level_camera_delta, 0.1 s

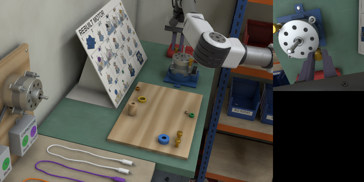R 211 623 1358, 0 100 0, -97 0 24, 17. Camera 737, 4 53 85, 100 -8 0

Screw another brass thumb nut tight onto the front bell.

R499501501500562500495
